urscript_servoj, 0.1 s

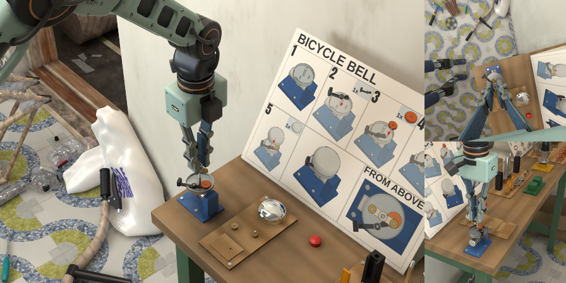R joints 2 40 19 97 -16 45 -80, 543 110 128, 1 1 -100, 97 25 1, 11. Torso joints 440. Base. Camera 150 -729 1026, 33 66 -68, 89 -46 -1
servoj([0.0300, 0.7042, 0.3251, 1.6883, -0.2871, 0.7879, -1.3942])
rq_move(235)
set_torso([0.440])
set_base([0.000, 0.000, 0.0000])

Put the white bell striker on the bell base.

servoj([0.0286, 0.7089, 0.3221, 1.6942, -0.2890, 0.7776, -1.3904])
rq_move(255)
